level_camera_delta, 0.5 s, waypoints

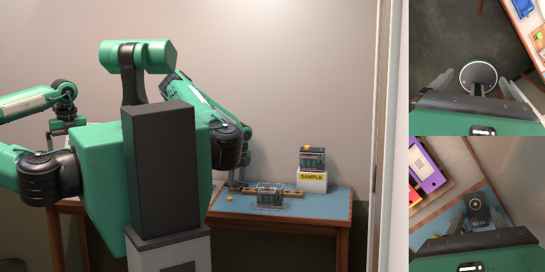R 92 781 2033, -11 99 9, 63 0 78, 62. L -455 526 1671, 0 100 0, 91 0 41, 110. Camera 806, -1 28 96, 100 5 0

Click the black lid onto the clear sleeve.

R500507500500501500460 L500500500500500500500
